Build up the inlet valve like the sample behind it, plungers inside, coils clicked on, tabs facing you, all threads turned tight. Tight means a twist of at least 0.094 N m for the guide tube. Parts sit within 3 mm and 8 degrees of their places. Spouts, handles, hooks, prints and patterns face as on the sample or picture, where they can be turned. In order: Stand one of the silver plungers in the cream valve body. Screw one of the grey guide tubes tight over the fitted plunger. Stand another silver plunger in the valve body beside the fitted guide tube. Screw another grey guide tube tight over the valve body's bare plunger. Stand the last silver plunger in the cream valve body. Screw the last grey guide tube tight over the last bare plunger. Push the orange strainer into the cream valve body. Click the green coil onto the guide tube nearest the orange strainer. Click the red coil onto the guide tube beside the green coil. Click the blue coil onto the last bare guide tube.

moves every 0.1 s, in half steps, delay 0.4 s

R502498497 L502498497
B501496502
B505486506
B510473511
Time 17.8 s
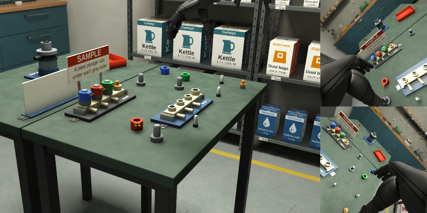C522 R577537562500600500409500540081t513490603i518589604m503590605r489590602l476588586e670513569 L522549485500600500592500460081t513510603i518411604m503410605r489410602l476412586e534483402

B515461516
L501502513 B519452520
B521446522
R502500501 B521445523
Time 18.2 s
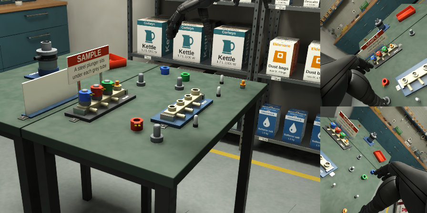C522 R576536564500600501408500539081t513490603i518589604m503590605r489590602l476588586e668513575 L521548486500600501592500461081t513510603i518411604m503410605r489410602l476412586e535483406

B519449522
B516457519
B513467514
B508479509
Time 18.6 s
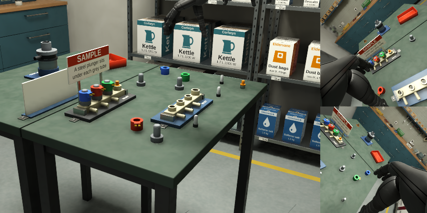C522 R569538586500600500406500533081t513490603i518589604m503590605r489590602l476588586e661513599 L519549504500600500594500467081t513510603i518411604m503410605r489410602l476412586e538483423

hold
hold
hold
hold
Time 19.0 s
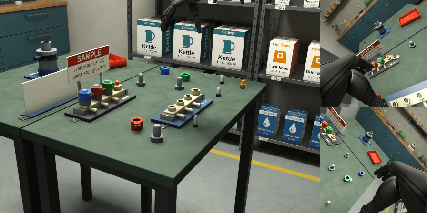C522 R563538598500600499404500529081t513490603i518589604m503590605r489590602l476588586e654513616 L517549515500600500596500471081t513510603i518411604m503410605r489410602l476412586e540483433

hold
hold
hold
hold
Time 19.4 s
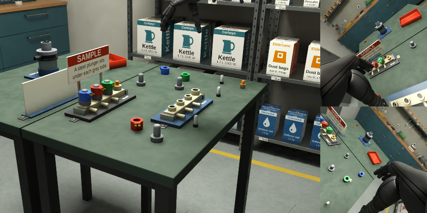C522 R563537596500600500404500529081t513490603i518589604m503590605r489590602l476588586e654513616 L518549513500600500596500471081t513510603i518411604m503410605r489410602l476412586e540483433

hold
hold
Rr500497501
Ri501500500m501500500r500480500l501490505
